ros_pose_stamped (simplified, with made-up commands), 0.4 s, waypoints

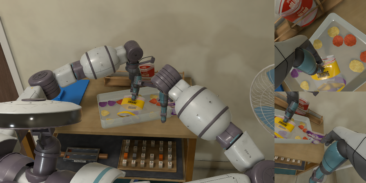R 656 -226 188, 0 0 -100, 100 0 0, 119, tips 21 -14 152, 30 130 154, 6 130 155. L 832 10 70, -58 -12 -80, -75 -31 59, 0, tips 16 -46 154, 25 -63 155, 9 -55 81. Camera -256 -485 947, 75 33 -58, 38 -93 -4
right_pose: {position: {x: 0.6563, y: -0.2261, z: 0.1879}, orientation: {x: -0.707, y: -0.707, z: 0.000, w: 0.000}}
right_gripper: {position: 0.1190}
right_thumb: {thumb_x: 0.0213, thumb_y: -0.0135, thumb_z: 0.1519}
right_index: {index_x: 0.0300, index_y: 0.1296, index_z: 0.1536}
right_middle: {middle_x: 0.0057, middle_y: 0.1302, middle_z: 0.1545}
left_pose: {position: {x: 0.8315, y: 0.0096, z: 0.0702}, orientation: {x: 0.780, y: -0.542, z: -0.215, w: 0.227}}
left_gripper: {position: 0.0000}
left_thumb: {thumb_x: 0.0160, thumb_y: -0.0455, thumb_z: 0.1544}
left_index: {index_x: 0.0252, index_y: -0.0631, index_z: 0.1546}
left_middle: {middle_x: 0.0087, middle_y: -0.0551, middle_z: 0.0810}

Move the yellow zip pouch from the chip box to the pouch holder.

right_pose: {position: {x: 0.6557, y: -0.2258, z: 0.1884}, orientation: {x: -0.707, y: -0.707, z: 0.000, w: 0.000}}
left_pose: {position: {x: 0.7755, y: -0.0009, z: 0.1363}, orientation: {x: 0.818, y: -0.568, z: -0.058, w: 0.060}}
left_thumb: {thumb_x: 0.0220, thumb_y: -0.0572, thumb_z: 0.1517}
left_index: {index_x: 0.0263, index_y: -0.0556, index_z: 0.1520}
left_middle: {middle_x: 0.0088, middle_y: -0.0551, middle_z: 0.0810}
